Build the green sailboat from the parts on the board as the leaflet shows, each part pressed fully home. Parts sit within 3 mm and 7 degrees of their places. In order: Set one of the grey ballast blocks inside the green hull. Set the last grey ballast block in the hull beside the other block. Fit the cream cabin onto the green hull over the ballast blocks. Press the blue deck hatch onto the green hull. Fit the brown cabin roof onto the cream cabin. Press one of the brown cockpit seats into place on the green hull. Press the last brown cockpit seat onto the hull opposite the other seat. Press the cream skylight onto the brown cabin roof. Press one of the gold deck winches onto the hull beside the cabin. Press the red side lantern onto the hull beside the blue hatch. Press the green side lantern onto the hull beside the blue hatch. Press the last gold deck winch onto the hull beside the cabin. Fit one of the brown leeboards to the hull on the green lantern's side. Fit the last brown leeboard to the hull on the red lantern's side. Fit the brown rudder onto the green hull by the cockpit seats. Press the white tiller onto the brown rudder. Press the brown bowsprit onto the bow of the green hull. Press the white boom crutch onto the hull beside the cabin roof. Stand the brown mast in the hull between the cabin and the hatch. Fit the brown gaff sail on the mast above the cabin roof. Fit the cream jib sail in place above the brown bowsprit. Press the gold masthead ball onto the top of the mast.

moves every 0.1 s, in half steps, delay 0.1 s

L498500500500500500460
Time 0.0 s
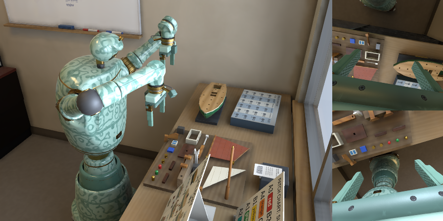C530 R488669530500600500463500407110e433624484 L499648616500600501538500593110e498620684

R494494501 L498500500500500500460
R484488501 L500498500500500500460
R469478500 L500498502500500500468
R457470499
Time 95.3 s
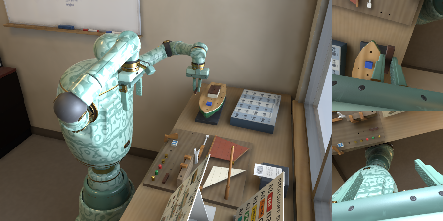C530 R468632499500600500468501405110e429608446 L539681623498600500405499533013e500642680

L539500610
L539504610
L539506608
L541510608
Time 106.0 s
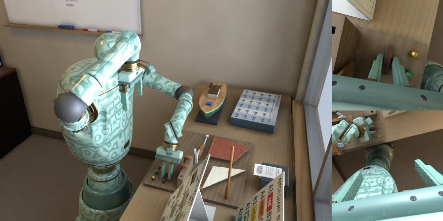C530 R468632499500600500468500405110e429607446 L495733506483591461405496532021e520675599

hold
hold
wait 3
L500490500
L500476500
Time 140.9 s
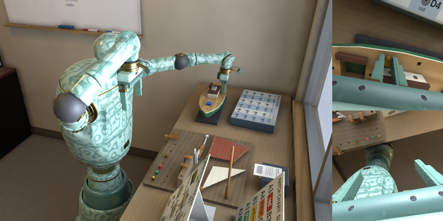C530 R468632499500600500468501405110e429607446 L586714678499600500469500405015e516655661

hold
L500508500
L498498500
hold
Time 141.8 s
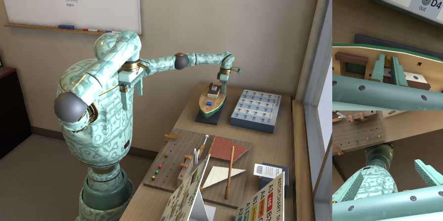C530 R468632499500600500468500405110e429607446 L586714679499600500469499405015e516655662

hold
L498500500
hold
hold
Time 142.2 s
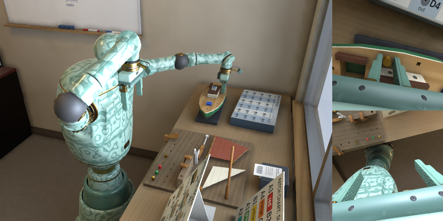C530 R468632499500600500468500405110e429607446 L586713678499600500469500405023e516654662

hold
L498486500
L498472500
L493456493
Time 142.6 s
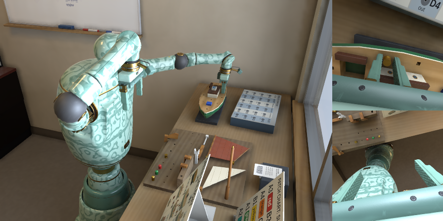C530 R469632499500600500468500405110e429607446 L586712678499600500469499405023e515653663

L488446481
L473444460
L460450437
L449460420
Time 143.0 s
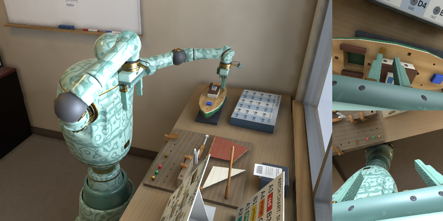C530 R468632499500600500468500405110e429607446 L583702674499600500469500405023e511649669

L445468411498500500506
L444476407
L442482404
L440488404
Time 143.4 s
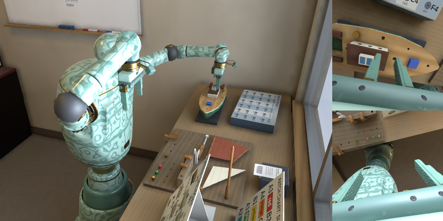C530 R468632499500600500468500405110e429607446 L571695654500600500469500405029e502647679

L440490404
L440494404
L442496404
L440498402
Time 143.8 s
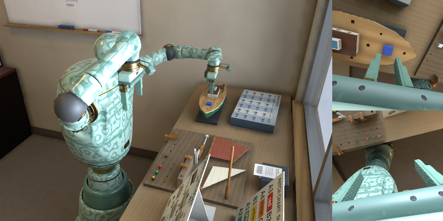C530 R468632499500600500468500405110e429607446 L560693638500600500469500405029e501648680

L440500402
L442502402
L442504402
L440506402
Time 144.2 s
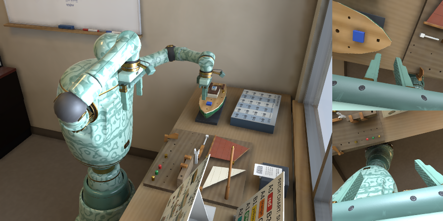C530 R468632499500600500468500405110e429607446 L546693615500600500469500405029e506648675

L440508404500502502500
L442508404
L442510404
L442512404
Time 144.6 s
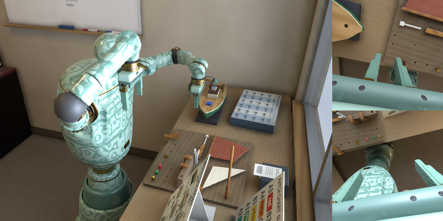C530 R468632499500600500468500405110e429607446 L534695596499600500468500405029e515649664

L442514404
L442516404
L442516404498500500500
L444518407
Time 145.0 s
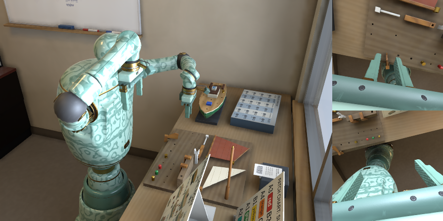C530 R468632499500600500468500405110e429607446 L521698576499600500468500405029e523652646

L442520406
L442524406
L444526407
L443528409
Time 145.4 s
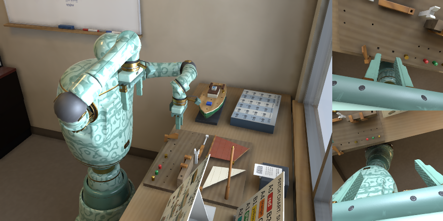C530 R468632499500600500468500405110e429607446 L511702560499600500468500405029e526655631

L445532411
L446538413
L450542416498502500500
L456544426
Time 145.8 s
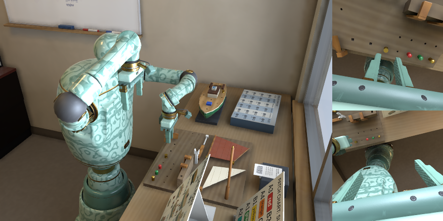C530 R468632499500600500468500405110e429607446 L497710539499600500468500405029e524662604

L462546437
L472546456
L482544468
L489538482
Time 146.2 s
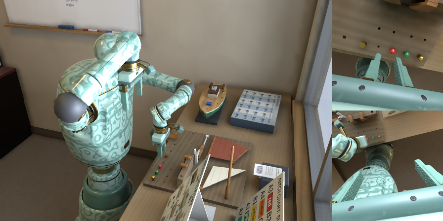C530 R468632499500600500468500405110e429607446 L490719527499600500467499406029e520668593

L496530491
L498516498
hold
hold
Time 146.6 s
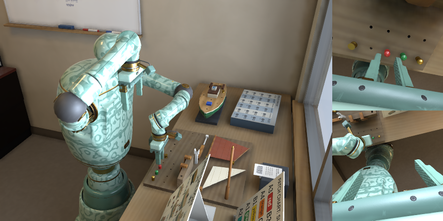C530 R468632499500600500468500405110e429607446 L489724525499600499467499405029e519670592

L500508502
L500518502
L500528502
L500532502
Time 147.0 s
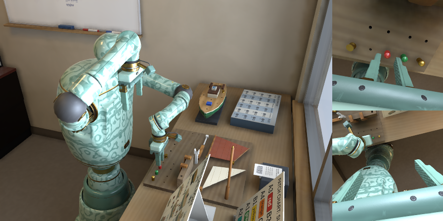C530 R468632499500600500468500405110e429607446 L489728525499600499467499406029e518672593

L500530500
L498526500
L498518502
L500512502
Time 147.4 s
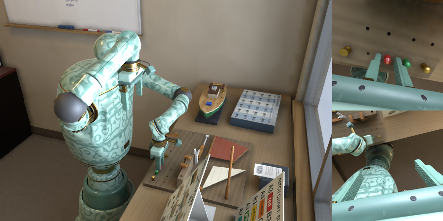C530 R468632499500600500468500405110e429607446 L488733525499600499467499406029e518676593

hold
hold
L498498500500500502471
hold
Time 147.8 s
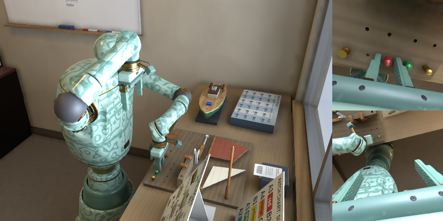C530 R468632499500600500468500405110e429607446 L489734525499600499467499406018e517676593

L500500500500500500500
hold
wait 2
L500490500
L500478500
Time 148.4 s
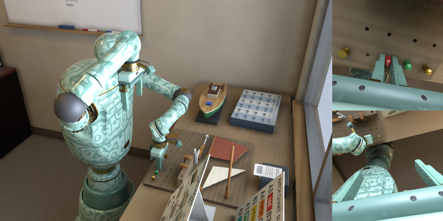C530 R468632499500600500468500405110e429607446 L489734525498600499467499405013e517676593

L501462504
L506450509
L517442526
L528440542
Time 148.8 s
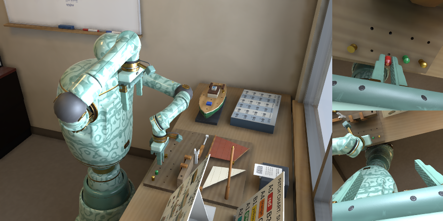C530 R468632499500600500468501405110e429607446 L490724528499600499467498406013e520670596

L540444563
L550450576
L556456585e522474594
L558464587
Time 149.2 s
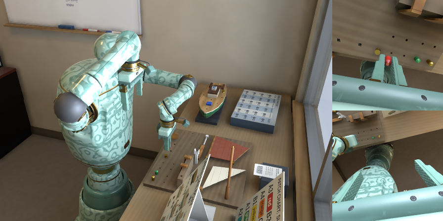C530 R468632499500600501468501405110e429608446 L501713542499600498467498406013e525663612

L559472590
L561474590
L561478592
L560480594
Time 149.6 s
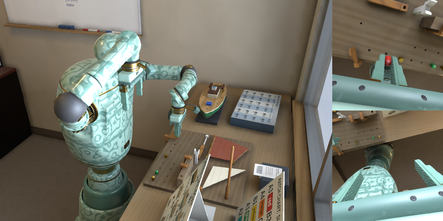C530 R468632499500600501468501405110e429608446 L513708560499600499467498406013e526658633

L562482594502498500500
L561486592
L563488592
L561490592
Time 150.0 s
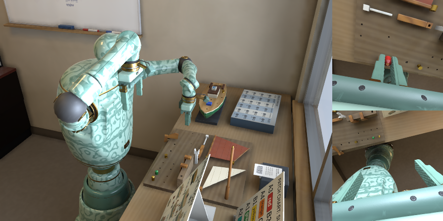C530 R468632499500600501468501405110e429608446 L527705580498600499468499405013e520654653

L561490592
L561492592
L561494592
L561496592
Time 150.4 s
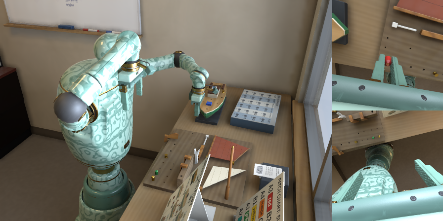C530 R468632499500600500468501405110e429608446 L540703599498600499468499405013e513652667

L563498592
L563498592
L563500592
L561502592500498498500
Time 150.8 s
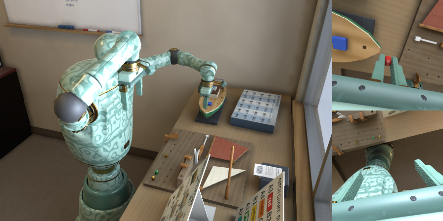C530 R468632499500600500468501405110e429608446 L553703618498600499468499405013e507651674

L556506587
L553506580
L549508571
L541510559
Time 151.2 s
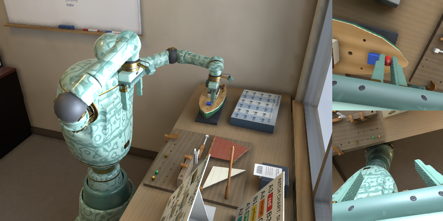C530 R468632499500600500468500405110e429608446 L565705635499600499469498405013e505651676

L533512548
L527514538
L517514526
L509512514
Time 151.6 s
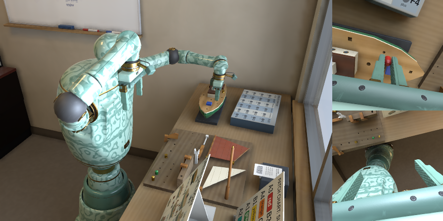C530 R468632499500600500468500405110e429608446 L571708643499600499469499405013e505652676

L505508507
hold
hold
L498498498
hold
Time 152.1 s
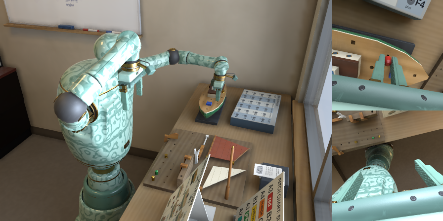C530 R468632499500600500468500405110e429608446 L572709644499600499469499405013e506652675

hold
hold
L498498498
hold
hold
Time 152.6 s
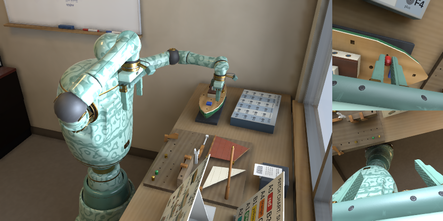C530 R468632499500600500468500405110e429608446 L571709643499600499469499405013e506652675

hold
L498502500
L498506502
L498510502
L498510502
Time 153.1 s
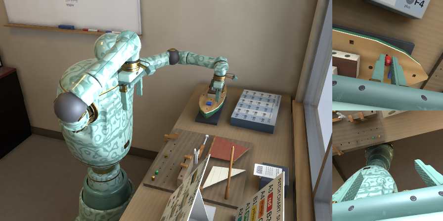C530 R468632499500600500468500405110e429608446 L571710643499600499469499405013e506653676

L498510500
L500510500
L500510500
L500514500
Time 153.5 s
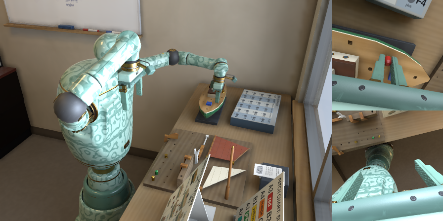C530 R468632499500600500468501405110e429607446 L571711643500600499469499405013e505653676

L500516500
L502500500
hold
hold
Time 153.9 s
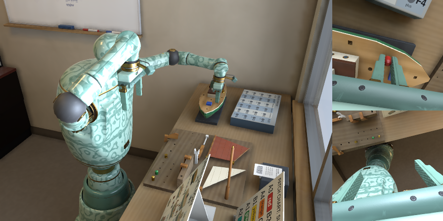C530 R469632499500600500468500405110e429608446 L572711643499600499469499405014e506653675

hold
L498500500
hold
L498500500
L498496500
L498494500
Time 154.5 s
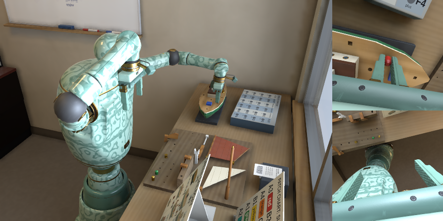C530 R468632499500600500468500405110e429608446 L571711643499600499469499405013e506653676

L498494500502500500500
L498498500502500502500
L500502500
L500508500
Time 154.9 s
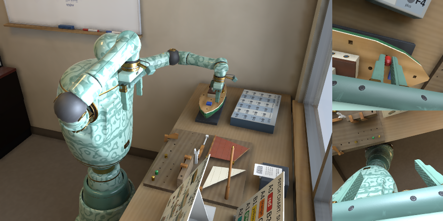C530 R468632499500600500468500405110e429608446 L571711643498600500469499405013e506653675

L498510502
L498510502
L498514502
L498518500
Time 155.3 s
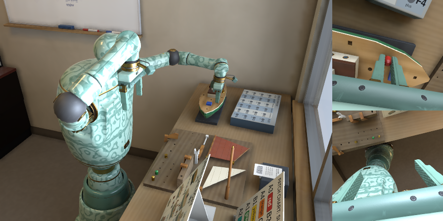C530 R468632499500600500468500405110e429607446 L571711643499600500469499405013e506653675

L500500500500500500500
hold
hold
L498500502
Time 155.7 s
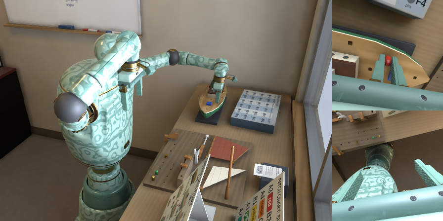C530 R469632499500600500468500405110e429608446 L571711643499600500469499405014e506653675

hold
hold
L498496500
L498492500
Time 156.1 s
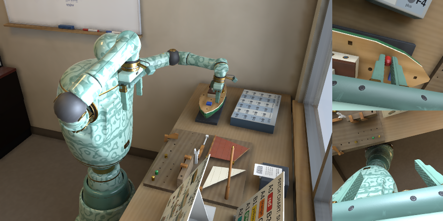C530 R468632499500600500468500405110e429608446 L571711643499600500469499405013e506653675

L498490500
L500492500
hold
L500498500
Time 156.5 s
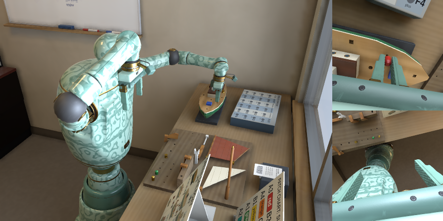C530 R468632499500600500468500405110e429608446 L571710643499600500469499405013e506653675

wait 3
L498502502
L498506502
L500508502
L500508500
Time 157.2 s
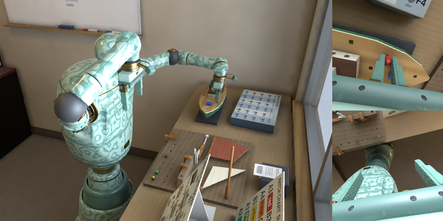C530 R468632499500600500468500405110e429608446 L571711644499600500469499405013e506653676

L500510500
L498510500
L498510500
L498506500
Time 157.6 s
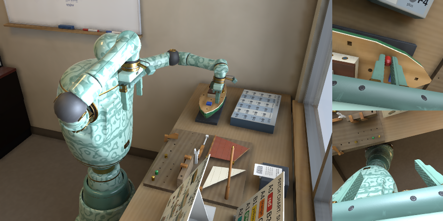C530 R468632499500600500468500405110e429608446 L571713644499600500469500405013e506654675

hold
L500500500
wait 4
L500500500
hold
hold
L500506500
L500510500
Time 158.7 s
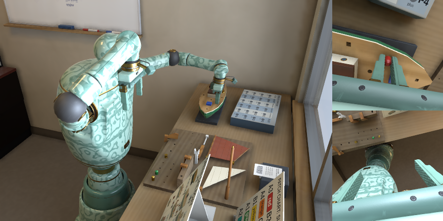C530 R468632499500600500468500405110e429608446 L571713644499600500469499405013e506654675

L500516502
L500520502502502502500
hold
L500516500
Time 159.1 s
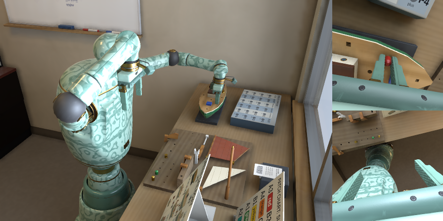C530 R468632499500600500468501405110e429608446 L571714644499600500469500405014e506654675

L500508500
L498498500
hold
L500496500
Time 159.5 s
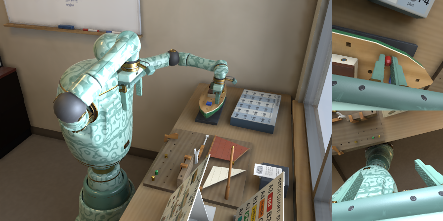C530 R469632499500600500468500405110e429608446 L571714644499600500468500405013e506654675

hold
hold
L500498500
hold
hold
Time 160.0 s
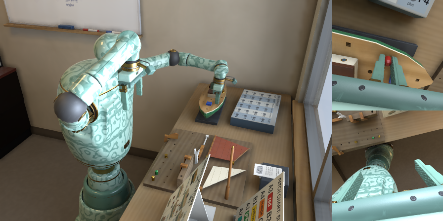C530 R468632499500600500468500405110e429608446 L571714644498600500468499405013e506654675

hold
L500500500500500500500
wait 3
L500500500500500500510
L500500500500500500509
hold
L498498500
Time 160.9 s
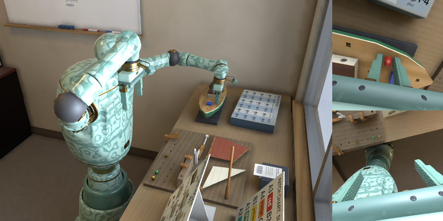C530 R468632499500600500468500405110e429608446 L571714644498600500468499405022e506654675

hold
hold
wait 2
L500486500
L498472498
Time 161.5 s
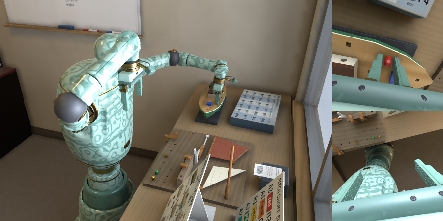C530 R468632499500600500468500405110e429608446 L571714644498600500468499405022e506654675

L491464486
L479464471
L466472448
L451484429
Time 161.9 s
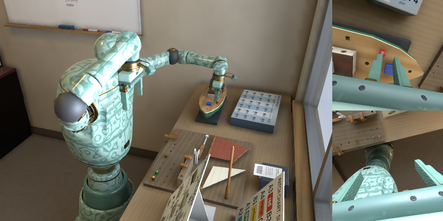C530 R468632499500600500468500405110e429608446 L567706638499600500468500405022e505652676

L442494415
L441500410500500500507
L441502408
L440504406
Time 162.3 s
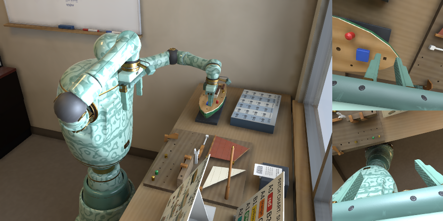C530 R468632499500600500468500405110e429608446 L557705622499600501468500405029e506652675

L438504406
L440506406
L439508408
L439508408
